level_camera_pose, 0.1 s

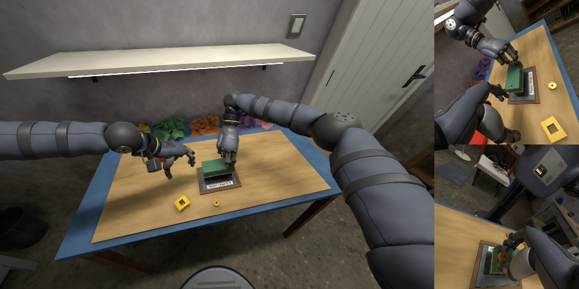R 54 437 379, -2 100 0, -16 -1 -99, 16, tips 16 31 124, 24 62 125, 5 62 125, -10 43 56, -22 42 51. L -128 413 313, 0 100 -1, -74 0 -67, 71, tips 15 -4 125, 24 -89 126, 6 -89 125, -10 -40 66, -21 -39 60. Base. Head -2 43. Camera 558, 0 69 73, 100 0 0
R513609345498600500484499401016t500500500i500500500m500500500r500500500l500500500 L468603328500600499426500433071t500500500i500500500m500500500r500500500l500500500 B500500500 E500500

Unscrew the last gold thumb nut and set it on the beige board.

R513609344499600500484500401002t499512496i498495498m501495498l501499501 L468603328500600500426500433070l499500500
